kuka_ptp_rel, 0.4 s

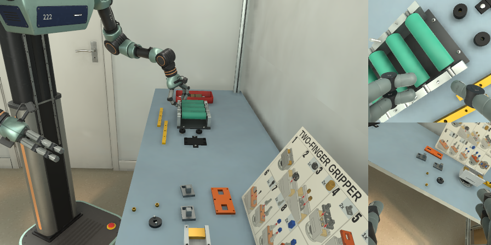R joints -50 67 117 32 1 74, 387 -327 1003, 71 42 -56, 68 -60 41, 126, tips 0 -75 146, 12 74 147, -12 74 147. L joints -18 33 109 16 -76 88, 394 422 917, 27 21 -94, -22 -94 -28, 44, tips 0 37 136, 12 -24 131, -12 -25 131. Torso joints 884. Base. Camera 989 -798 1406, -39 83 -41, 90 44 3

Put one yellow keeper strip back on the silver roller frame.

L: PTP_REL {A1 3.86, A2 -8.18, A3 1.14, A4 -0.86, A5 -9.82, A6 -22.89}
L: GRIP(28.6)
L: SET_thumb({thumb_x 0.0, thumb_y -8.7, thumb_z -0.6})
L: SET_index({index_x 0.0, index_y 2.7, index_z -0.4})
L: SET_middle({middle_x 0.0, middle_y 3.1, middle_z 0.3})
